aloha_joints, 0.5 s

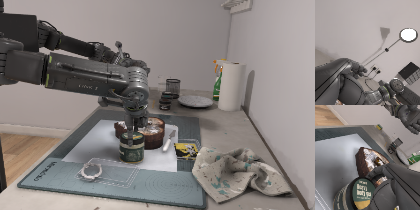R joints 87 38 -100 65 130 -68 -80, 577 -180 78, 0 0 -100, -10 99 0, 65, tips 13 -1 104, 21 77 105, 5 77 105, -9 36 47, -18 35 42. L joints 64 48 -75 111 12 -3 150, 532 -3 249, -8 -100 0, -100 8 0, 81, tips 12 11 103, 18 -89 104, 3 -89 105, -11 -90 102, -24 -88 85. Torso joints 622. Camera 720 -884 397, -10 95 -29, 99 12 5
[1.119, 0.837, -1.311, 1.931, 0.211, -0.049, 2.616, 1.00, 0.012, 0.011, 0.103, 0.018, -0.089, 0.104, 0.003, -0.089, 0.105, -0.011, -0.090, 0.102, -0.024, -0.088, 0.085, 1.517, 0.672, -1.740, 1.140, 2.272, -1.188, -1.404, 0.81, 0.013, -0.001, 0.104, 0.021, 0.077, 0.105, 0.005, 0.077, 0.105, -0.009, 0.036, 0.047, -0.018, 0.035, 0.042, 0.622]

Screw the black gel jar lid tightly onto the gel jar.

[1.120, 0.837, -1.311, 1.929, 0.212, -0.047, 2.616, 1.00, 0.012, 0.011, 0.103, 0.018, -0.089, 0.104, 0.003, -0.089, 0.105, -0.011, -0.090, 0.102, -0.024, -0.088, 0.085, 1.512, 0.669, -1.739, 1.134, 2.269, -1.187, -1.408, 0.84, 0.013, -0.002, 0.104, 0.021, 0.078, 0.105, 0.005, 0.078, 0.105, -0.009, 0.037, 0.047, -0.018, 0.035, 0.042, 0.622]
